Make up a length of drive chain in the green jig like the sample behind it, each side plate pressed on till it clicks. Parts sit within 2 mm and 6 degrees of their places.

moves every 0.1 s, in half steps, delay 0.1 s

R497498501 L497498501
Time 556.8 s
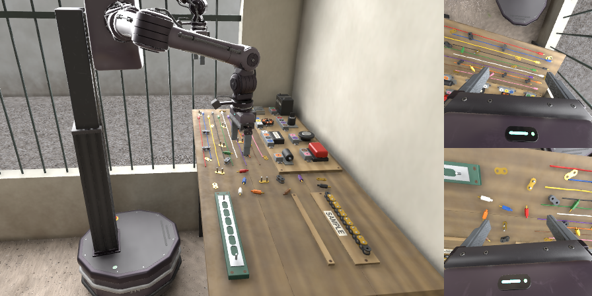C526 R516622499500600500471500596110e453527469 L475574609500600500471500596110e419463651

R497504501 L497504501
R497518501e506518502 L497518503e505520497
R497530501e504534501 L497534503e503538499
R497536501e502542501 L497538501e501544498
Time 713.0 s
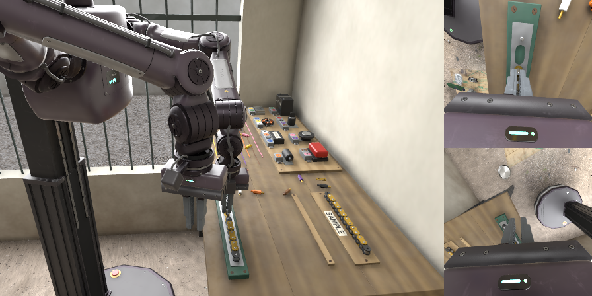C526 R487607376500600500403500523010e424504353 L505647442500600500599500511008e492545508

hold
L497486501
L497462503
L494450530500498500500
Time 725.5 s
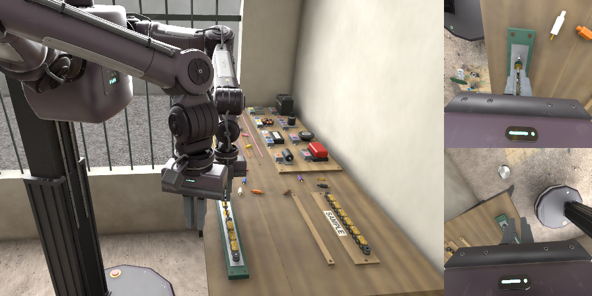C526 R487607376500600500403500523010e424504353 L504644451501599489599500511004e495542525

L497504508498500499500
L497500508
L497500508508500501500
L498500506516500501500
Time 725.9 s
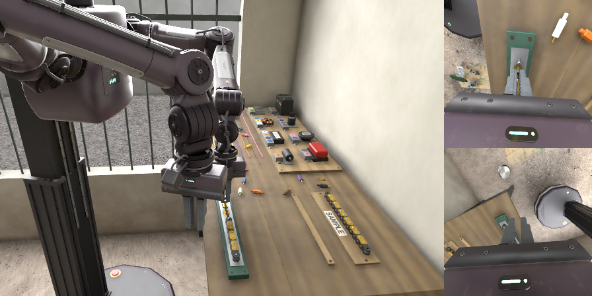C526 R487607376500600500403500523010e424504353 L504645452502599487599500511004e495543526

L499502504518500502500
L499502504516500501500
L499500504510500501500
hold
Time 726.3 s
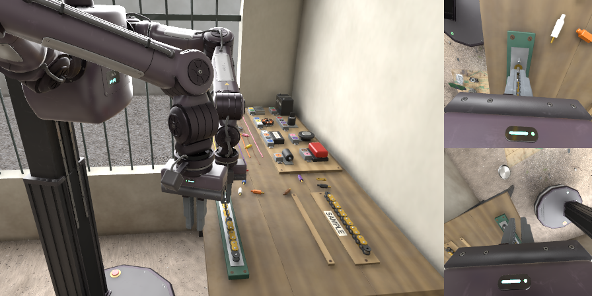C526 R487607376500600500403500523010e424504353 L504645451500600498599500511004e495543519

hold
L499500504501500498513
hold
hold
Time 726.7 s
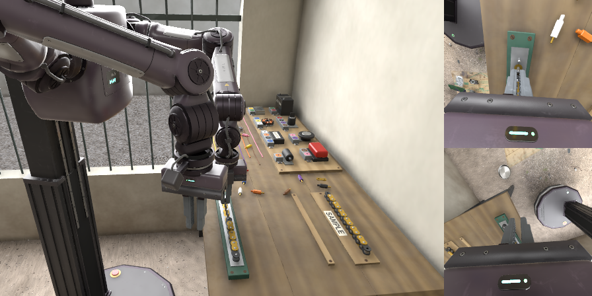C526 R487607376500600500403500523010e424504353 L504645451500600499599500511004e495543517

hold
hold
hold
L497494503
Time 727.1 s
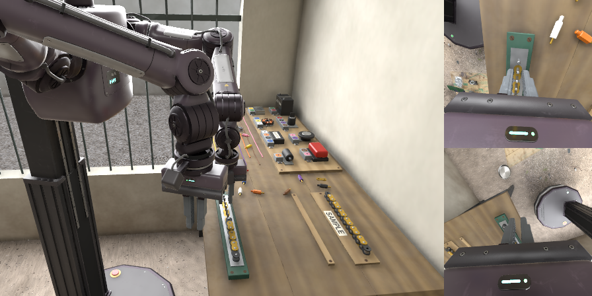C526 R487607376500600500403500523010e424504353 L504646452500600500599500511017e495543517

L497476508500496500500
L496458518500492500503
L490460554500484500500e508474551
L486472590500474500504e507478585
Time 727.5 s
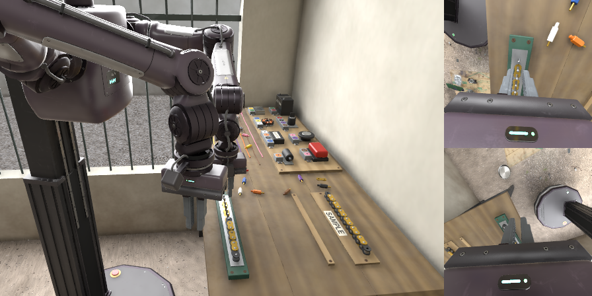C526 R487607376500600500403500523010e424505353 L503639457501600500598499518020e496539524

L485484613499468502500e500492608
L485492621499468502503e490496613
Re509494503 L482498623500468500500e479498611
Re507498504 L483500619500468500500e469496610
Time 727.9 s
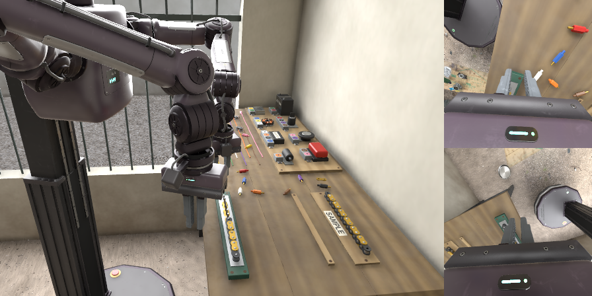C526 R487606376500600500403500523010e424504353 L500637479500600500592500538024e494537543

L481500618502466501500
L483498621502466501500
L483500621500468500500
L483500621500468500503
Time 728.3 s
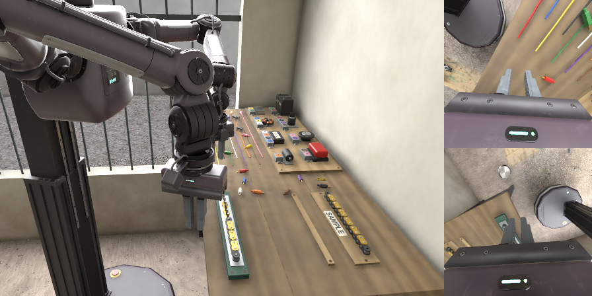C526 R487607376500600500403500523010e424504353 L496637505500600500579500561024e485537568

L482500623500466500500e414494591
L485500621500466500500
L483498619500468500500
L481498620502468501500
